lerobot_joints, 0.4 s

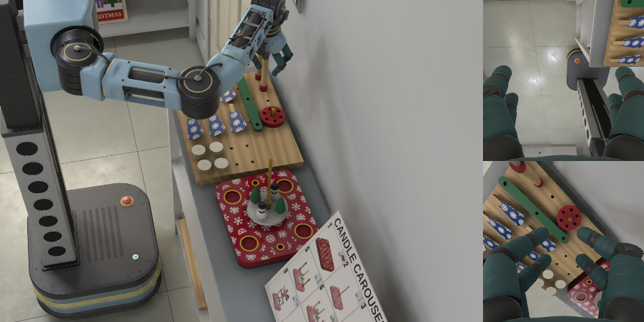R joints 88 32 -79 84 86 -89 95, 558 -111 240, 13 13 -98, 73 -69 0, 30, tips 19 -23 132, 19 23 131, -19 23 131, -19 -23 131. L joints 110 65 -88 116 -73 104 -37, 402 255 320, 0 0 -100, 0 -100 0, 112, tips 19 66 131, 19 -66 131, -19 -66 131, -19 66 131. Torso joints 724. Base. Camera 125 -1450 1475, 17 63 -76, 97 -22 4
{"right_j1.pos": 87.6, "right_j2.pos": 31.8, "right_j3.pos": -78.6, "right_j4.pos": 83.7, "right_j5.pos": 85.7, "right_j6.pos": -89.3, "right_j7.pos": 94.8, "right_grip.pos": 27, "right_thumb_x.pos": 18.6, "right_thumb_y.pos": -23.3, "right_thumb_z.pos": 131.5, "right_index_x.pos": 18.6, "right_index_y.pos": 22.8, "right_index_z.pos": 131.2, "right_middle_x.pos": -18.6, "right_middle_y.pos": 23.3, "right_middle_z.pos": 131.1, "right_ring_x.pos": -18.6, "right_ring_y.pos": -23.2, "right_ring_z.pos": 131.1, "left_j1.pos": 110.0, "left_j2.pos": 65.2, "left_j3.pos": -88.4, "left_j4.pos": 116.5, "left_j5.pos": -73.5, "left_j6.pos": 103.8, "left_j7.pos": -36.6, "left_grip.pos": 100, "left_thumb_x.pos": 18.6, "left_thumb_y.pos": 66.1, "left_thumb_z.pos": 131.0, "left_index_x.pos": 18.6, "left_index_y.pos": -66.1, "left_index_z.pos": 131.0, "left_middle_x.pos": -18.6, "left_middle_y.pos": -66.1, "left_middle_z.pos": 131.0, "left_ring_x.pos": -18.6, "left_ring_y.pos": 66.1, "left_ring_z.pos": 131.0, "t1.pos": 724.1, "forward.pos": 0.0, "left.pos": 0.0, "turn_left.pos": 0.0}

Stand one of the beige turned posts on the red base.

{"right_j1.pos": 86.5, "right_j2.pos": 13.1, "right_j3.pos": -81.7, "right_j4.pos": 68.7, "right_j5.pos": 82.2, "right_j6.pos": -84.7, "right_j7.pos": 98.9, "right_grip.pos": 27, "right_thumb_x.pos": 18.6, "right_thumb_y.pos": -23.2, "right_thumb_z.pos": 131.5, "right_index_x.pos": 18.6, "right_index_y.pos": 22.8, "right_index_z.pos": 131.2, "right_middle_x.pos": -18.6, "right_middle_y.pos": 22.8, "right_middle_z.pos": 131.0, "right_ring_x.pos": -18.6, "right_ring_y.pos": -23.3, "right_ring_z.pos": 131.1, "left_j1.pos": 109.8, "left_j2.pos": 65.4, "left_j3.pos": -88.5, "left_j4.pos": 116.7, "left_j5.pos": -73.6, "left_j6.pos": 103.5, "left_j7.pos": -36.5, "left_grip.pos": 100, "left_thumb_x.pos": 18.6, "left_thumb_y.pos": 66.1, "left_thumb_z.pos": 131.0, "left_index_x.pos": 18.6, "left_index_y.pos": -66.1, "left_index_z.pos": 131.0, "left_middle_x.pos": -18.6, "left_middle_y.pos": -66.1, "left_middle_z.pos": 131.0, "left_ring_x.pos": -18.6, "left_ring_y.pos": 66.1, "left_ring_z.pos": 131.0, "t1.pos": 726.2, "forward.pos": -0.2, "left.pos": 0.1, "turn_left.pos": 0.0}
